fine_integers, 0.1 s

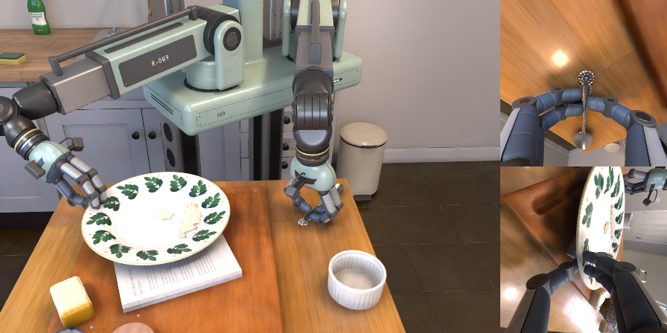R 288 -570 993, 71 41 -57, 47 31 82, 0, tips 0 -10 145, 12 6 146, -12 7 146. L 506 -210 942, -4 13 -99, -96 -29 0, 3, tips 0 12 129, 12 -10 130, -12 -7 130. Camera 1016 -707 1507, -70 47 -54, 56 83 0
28769,-57026,99262,11745,21185,10905,0,0,-1048,14498,1152,622,14582,-1151,650,14602,50647,-21026,94163,-24492,18260,1703,305,0,1196,12889,1151,-979,12997,-1152,-659,13023

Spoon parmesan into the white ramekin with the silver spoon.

28754,-57045,99290,11778,21221,10870,0,0,1555,12962,1152,-1250,13590,-1152,-1344,13598,50587,-20993,95496,-24297,18624,1696,57,0,1003,12847,1152,-740,12936,-1152,-482,12958
